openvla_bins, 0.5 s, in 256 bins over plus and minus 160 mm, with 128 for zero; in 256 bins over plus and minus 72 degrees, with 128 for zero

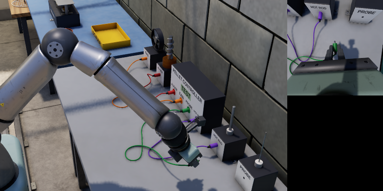R 158 211 1197, 40 57 71, 54 48 -69, 13. Base. Camera 925, 1 -83 -56

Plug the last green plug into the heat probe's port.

192 166 104 128 143 138 0 128 128 128
